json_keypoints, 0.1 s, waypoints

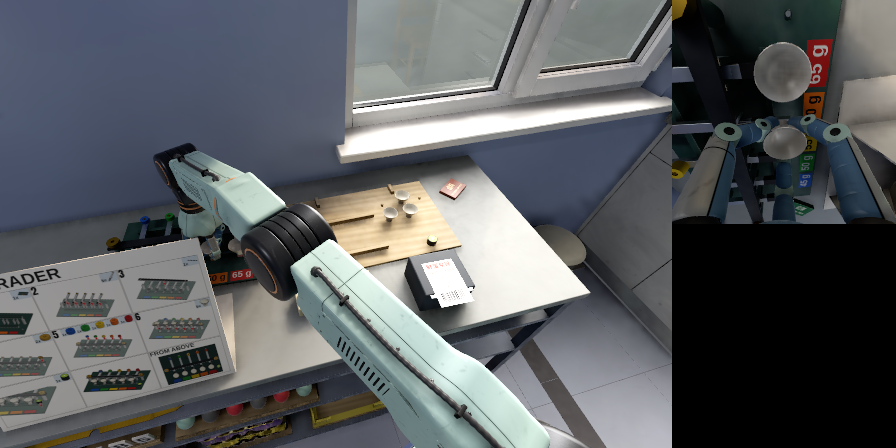R 596 364 61, -6 4 -100, -80 59 8, 13, tips 0 -15 146, 12 7 146, -13 8 146. Base. Head -15 48. Camera 45 190 704, 65 -17 -74, -26 -97 0
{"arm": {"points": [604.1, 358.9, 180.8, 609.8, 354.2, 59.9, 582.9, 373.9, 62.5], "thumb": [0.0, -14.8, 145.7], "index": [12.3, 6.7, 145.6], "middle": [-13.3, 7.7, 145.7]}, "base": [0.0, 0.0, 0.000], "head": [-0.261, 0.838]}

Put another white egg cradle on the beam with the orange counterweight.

{"arm": {"points": [602.9, 358.6, 175.5, 604.6, 357.9, 55.1, 588.1, 370.2, 56.6], "thumb": [0.0, -9.9, 143.5], "index": [6.2, 3.6, 142.6], "middle": [-8.3, 4.3, 143.6]}, "base": [-0.3, 0.4, 0.000], "head": [-0.265, 0.827]}
